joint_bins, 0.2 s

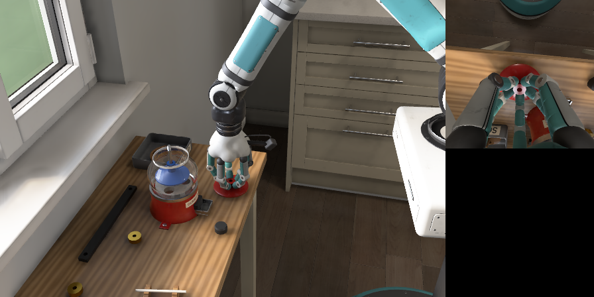R joints 12 38 113 0 29 -46, 531 -97 27, 0 0 -100, 83 56 0, 19, tips 0 -17 147, 16 -5 146, 10 14 147, -10 15 147, -17 -6 146. Torso joints 654. Base. Camera 384 862 801, 14 -81 -57, -99 -14 -4

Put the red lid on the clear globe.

128 128 128 128 128 128 3 128 136 123 118 131 119 122 119 119 135 119 119 138 131 119 128 128 128 128
